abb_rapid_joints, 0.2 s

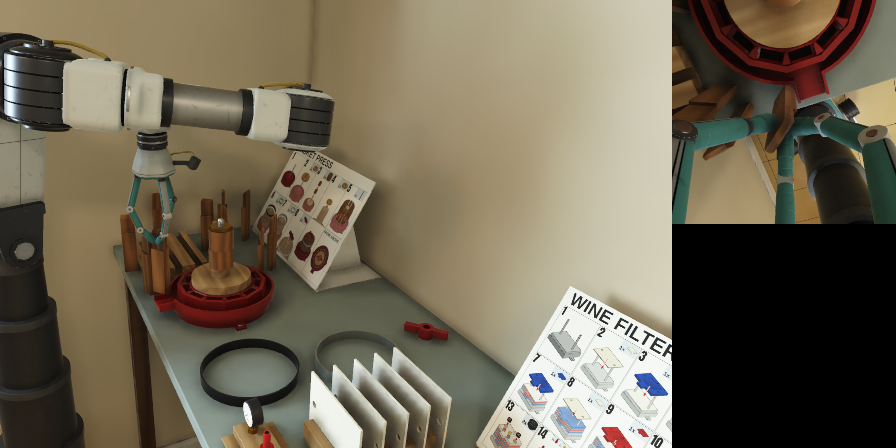R joints 82 34 -95 131 -101 87 74, 277 -48 167, 0 0 -100, -92 -39 0, 4, tips 0 -12 199, 4 5 199, -5 5 198. Torso joints 490. Base. Camera -320 -1073 674, 70 61 -37, 67 -74 6
MoveAbsJ [82.3,34.3,-94.8,130.8,-100.7,87.5,74.0], vmax, fine, tool0;
g_MoveTo 4.3;
Set_thumb [0.0,-12.2,199.5];
Set_index [4.3,4.7,198.6];
Set_middle [-5.3,4.6,198.4];
Set_torso [489.8];
Set_base [0.0,0.0,0.0];

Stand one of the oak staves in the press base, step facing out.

MoveAbsJ [88.5,40.2,-90.3,132.6,-92.0,89.6,57.2], vmax, fine, tool0;
g_MoveTo 0.0;
Set_thumb [0.0,1.4,195.1];
Set_index [-6.2,-6.1,193.2];
Set_middle [4.3,-4.3,193.6];
Set_torso [488.8];
